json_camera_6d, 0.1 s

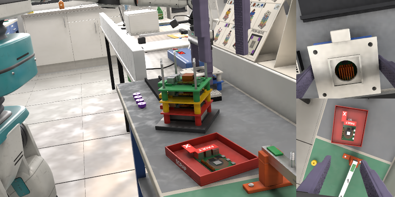R 131 -82 637, 11 95 31, 92 -21 33, 64. L 188 -76 1277, 10 95 31, -18 -28 94, 128. Base. Camera 379, -11 -95 -30
{"right": {"position": [0.131, -0.082, 0.637], "rotation": [-0.379, -0.245, 0.892, 0.919, -0.213, 0.332], "gripper": 0.064}, "left": {"position": [0.188, -0.076, 1.277], "rotation": [-0.979, 0.151, -0.139, -0.177, -0.285, 0.942], "gripper": 0.128}, "base": [0.000, 0.000, 0.000]}

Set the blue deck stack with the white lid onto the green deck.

{"right": {"position": [0.131, -0.082, 0.637], "rotation": [-0.379, -0.246, 0.892, 0.919, -0.212, 0.332], "gripper": 0.064}, "left": {"position": [0.189, -0.068, 1.280], "rotation": [-0.979, 0.153, -0.137, -0.176, -0.284, 0.942], "gripper": 0.128}, "base": [0.000, 0.000, 0.000]}
